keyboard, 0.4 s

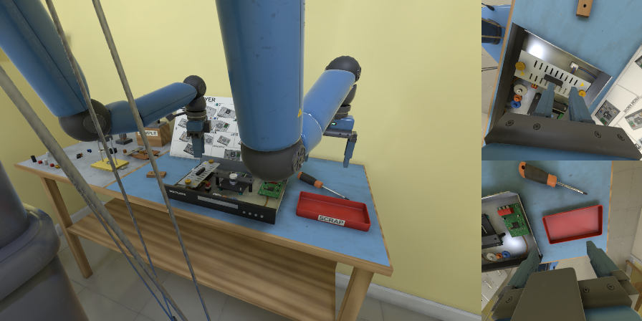R 240 256 557, 0 100 0, 93 0 -36, 94. L -147 314 733, 0 100 0, 8 0 100, 30. Base. Camera 436, 0 43 90, 100 -1 0

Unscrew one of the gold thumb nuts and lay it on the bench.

L> a6 f12 s33 e38
